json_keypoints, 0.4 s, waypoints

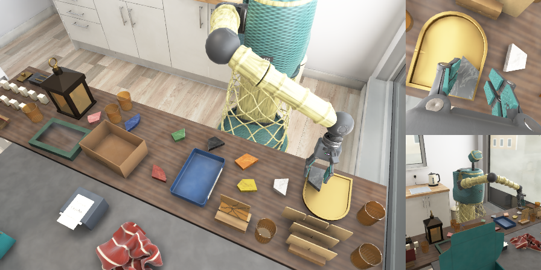R 706 268 68, 33 -6 -94, -16 -99 1, 63. Base. Camera 1332 -10 1002, -60 -17 -78, -25 97 -2
{"arm": {"points": [666.7, 275.0, 181.1, 712.3, 309.0, 67.6, 699.3, 227.2, 68.1]}, "base": [0.0, 0.0, 0.000]}

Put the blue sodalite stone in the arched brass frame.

{"arm": {"points": [651.9, 129.0, 219.9, 691.6, 166.3, 105.2, 676.0, 85.0, 103.3]}}
